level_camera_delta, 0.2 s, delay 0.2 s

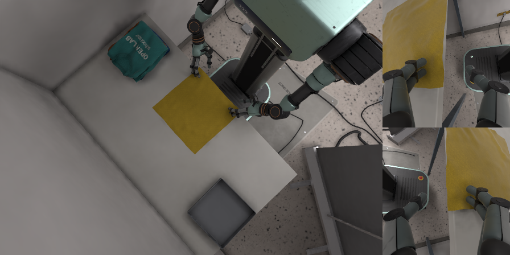R 65 1322 430, 17 72 -68, -67 -42 -61, 76, tips 0 -47 145, 12 46 146, -12 47 147. L 233 1322 247, -66 71 24, 67 41 61, 76, tips 0 47 145, 12 -45 147, -12 -47 147. Base. Camera 1322, 0 99 10, 100 0 0

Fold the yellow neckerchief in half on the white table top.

R511502511501500499497t500500500i500500500m500493500 L512502510500500499497t500500500i500500500m500506501
